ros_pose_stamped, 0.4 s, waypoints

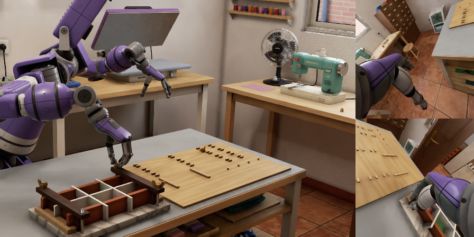R 373 -499 96, 0 0 -100, 96 -29 0, 9, tips 12 32 125, 21 52 124, 4 60 125, -12 62 124. L 455 302 121, 0 0 -100, -100 0 0, 96, tips 15 12 123, 21 -106 124, 4 -106 125, -13 -107 122. Base. Camera 525 -1984 654, 2 96 -27, 100 0 4
right_pose: {position: {x: 0.3728, y: -0.4991, z: 0.0959}, orientation: {x: -0.802, y: -0.598, z: 0.001, w: 0.002}}
right_gripper: {position: 0.0089}
right_thumb: {thumb_x: 0.0116, thumb_y: 0.0318, thumb_z: 0.1251}
right_index: {index_x: 0.0206, index_y: 0.0516, index_z: 0.1238}
right_middle: {middle_x: 0.0039, middle_y: 0.0598, middle_z: 0.1254}
right_ring: {ring_x: -0.0122, ring_y: 0.0618, ring_z: 0.1236}
left_pose: {position: {x: 0.4550, y: 0.3021, z: 0.1213}, orientation: {x: 0.708, y: -0.707, z: -0.001, w: 0.000}}
left_gripper: {position: 0.0960}
left_thumb: {thumb_x: 0.0150, thumb_y: 0.0120, thumb_z: 0.1231}
left_index: {index_x: 0.0211, index_y: -0.1056, index_z: 0.1242}
left_middle: {middle_x: 0.0040, middle_y: -0.1062, middle_z: 0.1253}
left_ring: {ring_x: -0.0126, ring_y: -0.1069, ring_z: 0.1215}
base: {forward: 0.0000, left: 0.0000, turn_left: 0.000}

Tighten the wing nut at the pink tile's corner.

right_pose: {position: {x: 0.3739, y: -0.4996, z: 0.0956}, orientation: {x: -0.822, y: -0.569, z: 0.001, w: 0.001}}
right_gripper: {position: 0.0000}
right_thumb: {thumb_x: 0.0161, thumb_y: 0.0448, thumb_z: 0.1223}
right_index: {index_x: 0.0206, index_y: 0.0520, index_z: 0.1241}
right_middle: {middle_x: 0.0039, middle_y: 0.0569, middle_z: 0.1251}
right_ring: {ring_x: -0.0122, ring_y: 0.0558, ring_z: 0.1206}
left_pose: {position: {x: 0.4553, y: 0.3017, z: 0.1212}, orientation: {x: 0.708, y: -0.707, z: -0.001, w: 0.000}}
